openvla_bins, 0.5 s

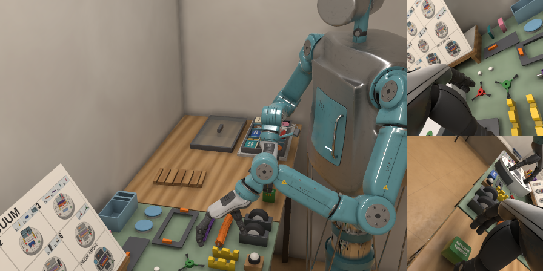R 220 158 1563, 3 90 43, -29 42 -86, 61, tips 15 9 125, 23 85 126, 7 85 125. L 50 262 1223, 3 90 43, 98 -12 18, 96, tips 15 12 123, 21 -106 124, 4 -106 125. Base. Camera 1668, -3 -90 -43

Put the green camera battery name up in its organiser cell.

129 144 136 128 128 128 133 128 132 128 128 123 128 128 122 128 128 128 128 128 128 128 255 128 128 128 128 128 128 128 128 128 128 128 128
